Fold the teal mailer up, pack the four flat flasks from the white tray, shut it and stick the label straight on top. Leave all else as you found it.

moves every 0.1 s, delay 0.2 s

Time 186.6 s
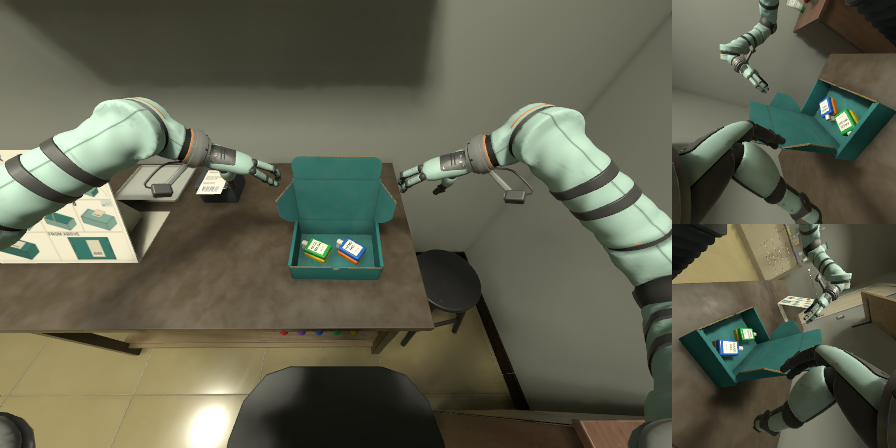C552 R548584341492594534401488510061t513503605i518576606m503576605e618573276 L457582344507593536401512488081t513511603i518415605m503410605e382557276 E500545

R497501503493514507500 L509495508496484494500
R497500502493514507500 L509495507495484494500
R498500503493514507500 L509495508495484494500
R498501504492514507500 L509496508495484494500
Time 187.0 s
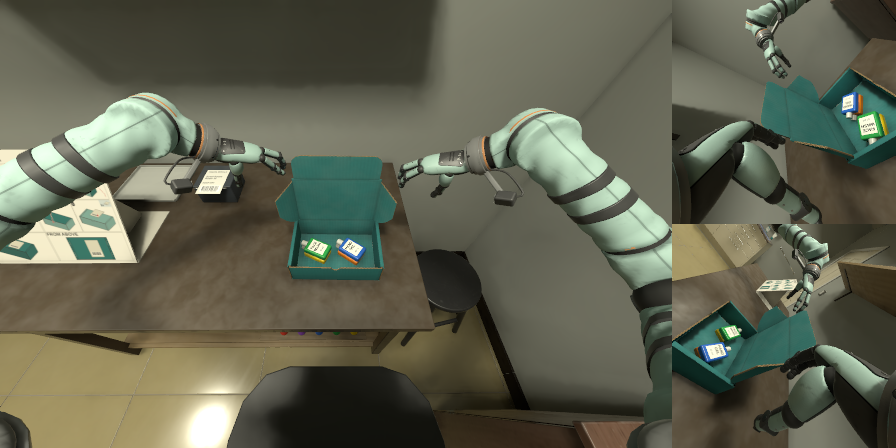C552 R546585343488596525408480533061t513503605i518576606m503576605e618574275 L461581347506595529409518463081t513511603i518415605m503410605e384555279 E500545

R497501504492514507500 L509496509495484494500
R497501504493514507500 L509496508495484494500
R498501503493514507500 L510496508495484495500
R498501503493513507500 L511496507496484495500
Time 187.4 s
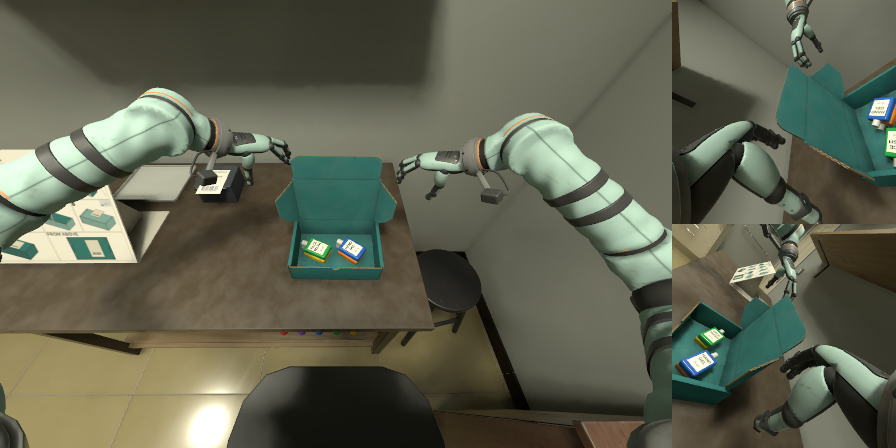C552 R545586345482597516420476555061t513503605i518576606m503576605e618574275 L465580351509597523423521440081t513511603i518415605m503410605e387554283 E500545

R498501503493513507500 L513497507496484494500
R498501503493514507500 L517498506497484495500
R497501503493514507500 L522500505498483496500
R497501503493514507500 L531501503499482497500
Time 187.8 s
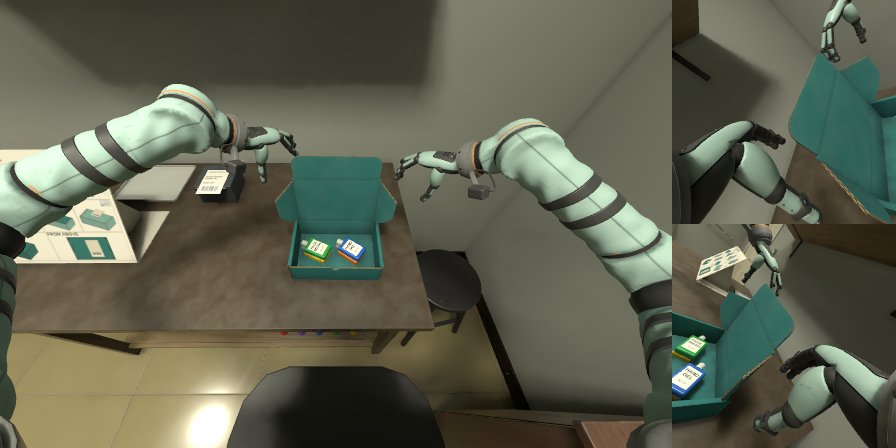C552 R544587346474596510437476573061t513503605i518576606m503576605e618575275 L472579355511598519442522422081t513511603i518415605m503410605e392554288 E500545

R498501503493514508500 L538502501501482498500
R498501503493514508500 L541503500502482499500
R498501503493513507500 L539503500502484499500
R498500501496507504500 L524501499502490500500
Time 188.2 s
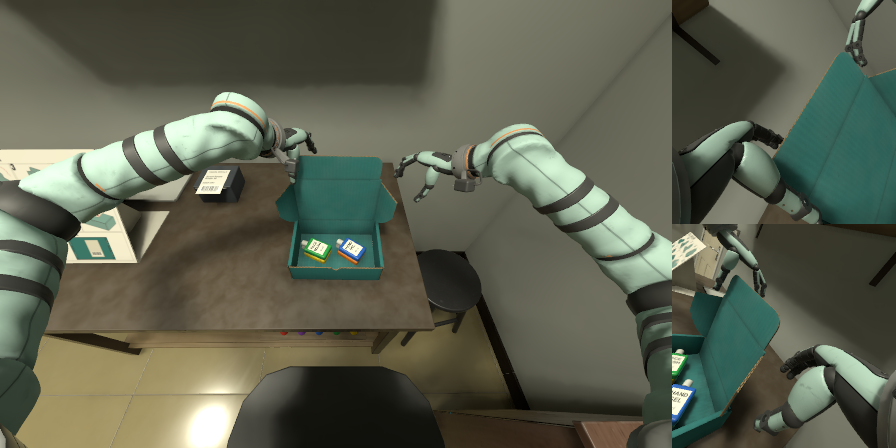C552 R543588348465593505457479588061t513503605i518576606m503576605e617576275 L487581357508597522466524409081t513511603i518415605m503410605e407556298 E500545

R499499499499502501500 L507499499
hold
L498498498500500499500
hold
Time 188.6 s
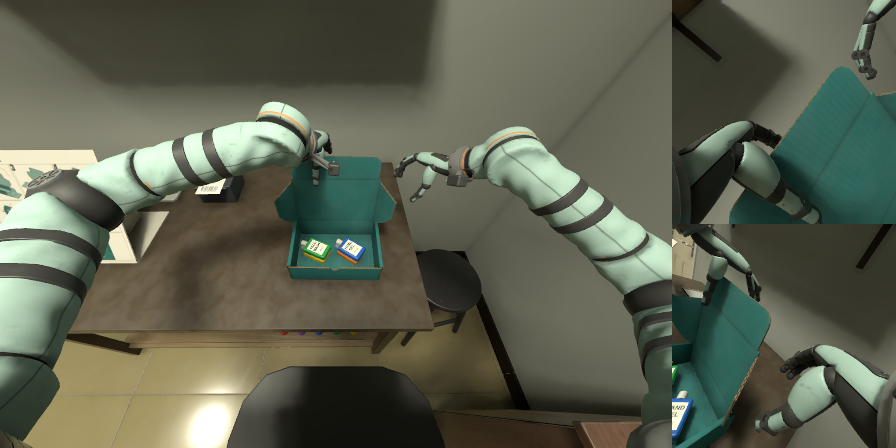C552 R542589349462592504464481591061t513503605i518576606m503576605e617576275 L493581357506597524474525407081t513511603i518415605m503410605e413556302 E500545

hold
L507507502505500498500
L513514504511501497500
R499498499 L510511500515501496500
